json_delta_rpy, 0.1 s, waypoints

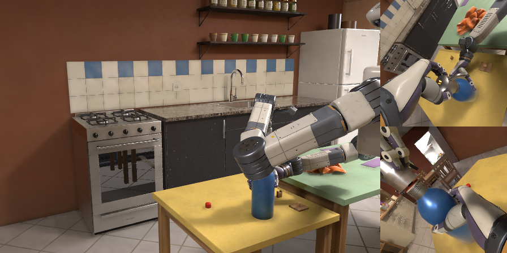R 479 36 140, -33 92 -21, 94 34 0, 88, tips 15 -3 125, 21 104 125, 4 96 125, -12 97 122, -28 95 107. L 477 36 286, 0 0 -100, -54 84 0, 41, tips 15 -18 124, 24 -73 125, 6 -75 125, -10 -42 56, -22 -42 51. Base. Camera -151 1212 641, 64 -74 -20, -76 -65 -1

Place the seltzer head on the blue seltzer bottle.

{"right": {"position": {"x": -0.5, "y": -0.7, "z": -0.4}, "rotation": {"roll": -0.1, "pitch": 0.0, "yaw": 0.0}, "grip": 0.76, "thumb": {"thumb_x": -0.7, "thumb_y": 28.3, "thumb_z": 1.0}, "index": {"index_x": -0.6, "index_y": -13.0, "index_z": 3.3}, "middle": {"middle_x": 0.1, "middle_y": -11.2, "middle_z": -0.4}, "ring": {"ring_x": 0.7, "ring_y": -4.2, "ring_z": 0.3}, "little": {"little_x": -0.3, "little_y": 1.4, "little_z": -0.7}}, "left": {"position": {"x": -0.7, "y": 0.1, "z": -8.8}, "rotation": {"roll": 0.3, "pitch": -0.1, "yaw": -0.1}, "grip": 0.28, "thumb": {"thumb_x": 2.0, "thumb_y": -28.1, "thumb_z": -7.0}, "index": {"index_x": -1.8, "index_y": 13.6, "index_z": -2.9}, "middle": {"middle_x": -0.4, "middle_y": 14.1, "middle_z": -4.1}, "ring": {"ring_x": -0.1, "ring_y": -0.2, "ring_z": -0.2}, "little": {"little_x": 0.3, "little_y": 0.0, "little_z": 0.0}}, "base": {"forward": 0.0, "left": 0.2, "turn_left": 0.0}}
